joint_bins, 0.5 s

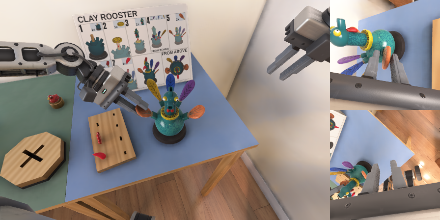R joints 117 47 -112 100 -69 69 -123, 482 -170 234, 16 26 -95, -13 -95 -28, 23. L joints 91 67 -111 111 -47 43 28, 391 154 115, 2 -76 -65, -21 63 -74, 23. Torso joints 359. Base. Head 13 50. Camera 115 18 468, 62 15 -77, 23 -97 0

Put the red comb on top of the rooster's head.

128 128 128 128 128 128 128 53 144 144 130 129 122 156 143 53 128 128 128 128 128 128
